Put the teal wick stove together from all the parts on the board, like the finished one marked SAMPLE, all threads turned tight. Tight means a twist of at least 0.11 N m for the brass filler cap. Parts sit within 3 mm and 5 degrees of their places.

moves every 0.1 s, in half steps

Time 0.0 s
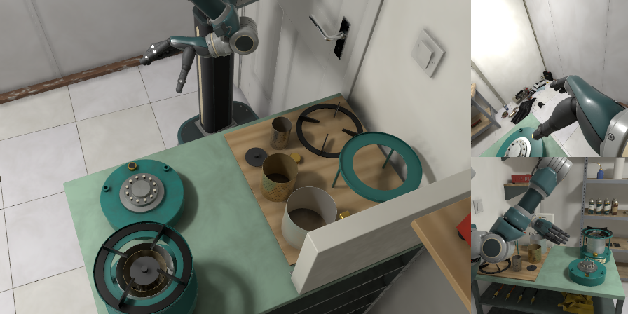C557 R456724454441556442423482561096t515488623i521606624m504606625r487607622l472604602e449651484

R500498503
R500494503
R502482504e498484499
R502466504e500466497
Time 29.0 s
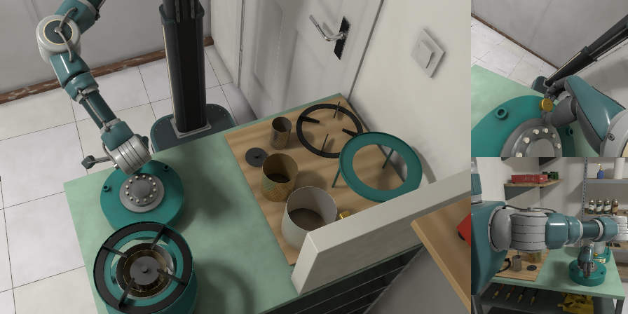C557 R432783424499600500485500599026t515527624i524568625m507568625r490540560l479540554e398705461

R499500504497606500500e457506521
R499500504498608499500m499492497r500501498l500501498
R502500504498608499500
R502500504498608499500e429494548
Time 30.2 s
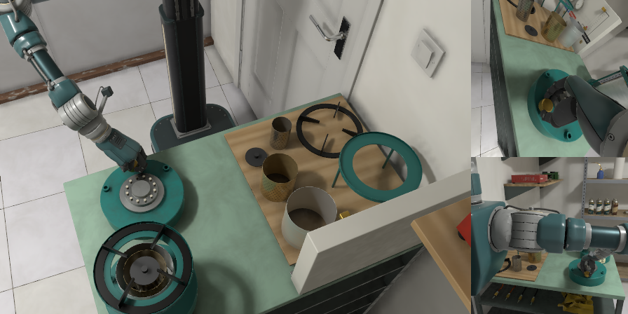C557 R431783425499600499592501460025t516527624i524567625m506567625r490543556l478542551e363699488

R502500501500558500500
R502500501500554500500
R502500504498554499500
R503500503497554500500
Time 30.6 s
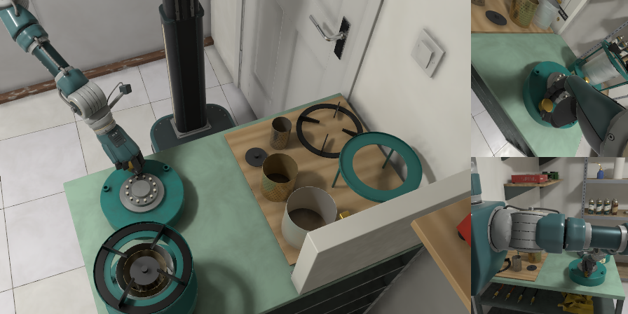C557 R431783425500600500571500429025t516527624i524567625m506567625r490543556l478542551e361698491

R503500503499554502500
R502500501500554500500
R502500501500562500500
R502498501497574500500e514508480
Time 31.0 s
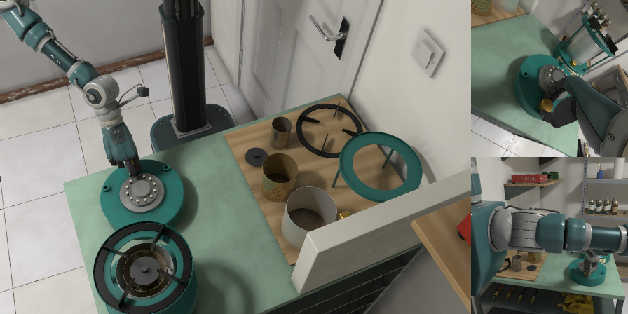C557 R431783425499600500537501407025t516527624i524567625m506567625r490543556l478542551e361699491

R502498501497588500500
R503498500497598500500t500516495i498492498
R503500500500606500500
R503498500499608502500e559532437
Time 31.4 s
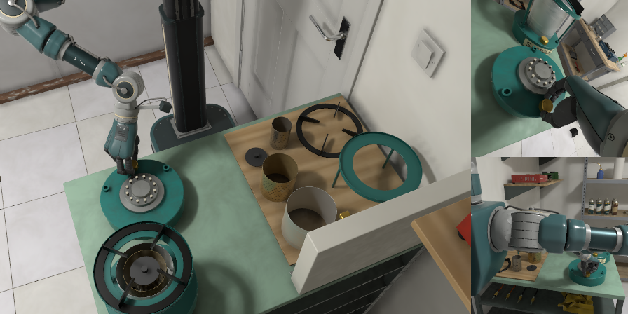C557 R432783425500600500469500405025t515526624i523567625m506567625r490543556l478542551e368703483

R500498500499610502500
R500498500499610502500
R500498503500606500500e566530451
R500498503502588501500
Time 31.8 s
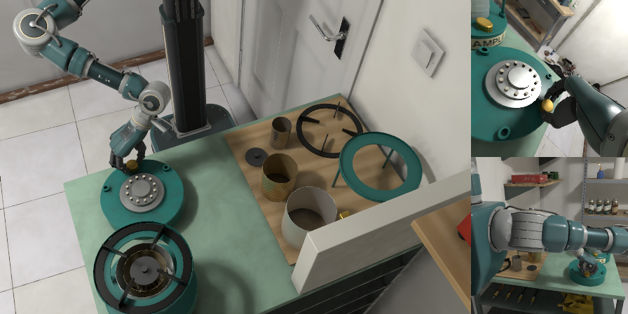C557 R432783425500600499413499450025t514526624i523567625m506567625r490543556l478542551e381710472

R502498501502564501500t501513497i499495499m501495499
R500498503502536501500t501504499i500498499m500498499
Rt500499500i500501500m500501500
Rt500499500i500501500
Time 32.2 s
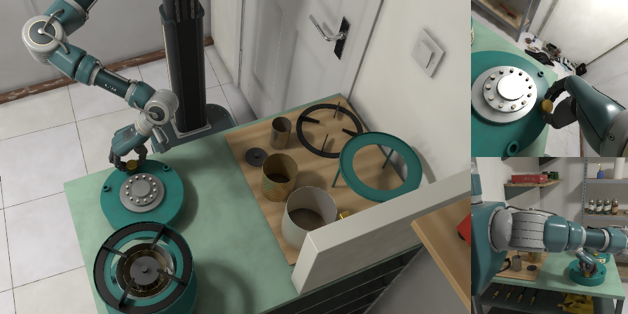C557 R432783425499600499405499470029t514524624i523568625m506568625r490543556l478542551e386712469

Rt500499500i500502500m500502500
Rt500498500i500502500m500503500
Rt501495500i500506500m500505500r500499501l500499501
Rt501495500m500505500r500497503l500500503
Rr500498506l500499503
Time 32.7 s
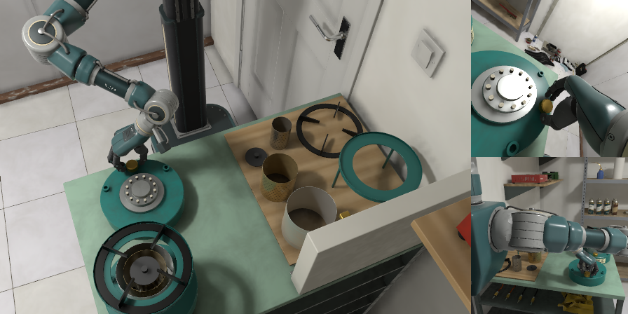C557 R432783425499600500405499470038t515520624i523573625m506573625r490541557l478541552e386712469

Rt500499500l501498506
R503498503500498500500r500500503
R502494504500480500500r500500502l500500503
R502492504500456500500r500500502l500500502
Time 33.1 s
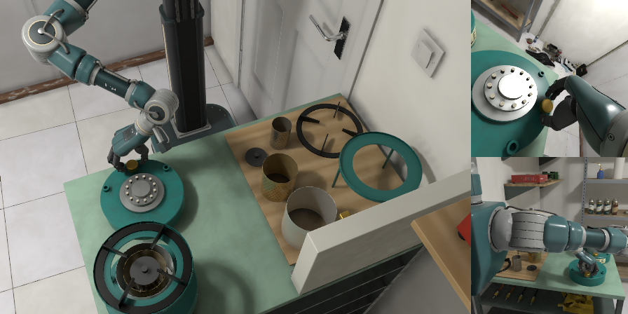C557 R432783425499600500406499466041t515519624i524574625m506575625r490540562l478539558e386712469

R499490504500428500500r500500502e454472527
R500492503500406500500r500500502e439464540
R500496503500394500500r500500502e431464552
R500498503500392500500
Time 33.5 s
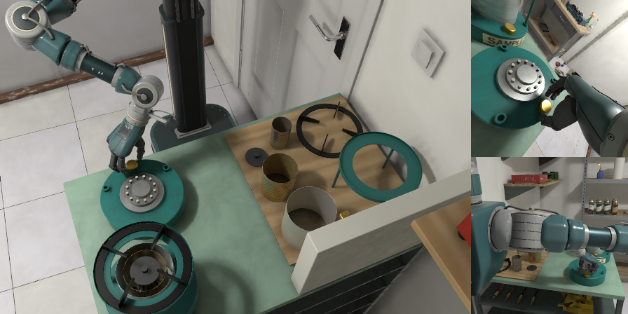C557 R432782425499600500442499419041t515519624i523574625m506575625r490540565l478539559e375706476

R500498503501392498500
R499500504501392498500
R500498503500398500500
R500498503500404500500
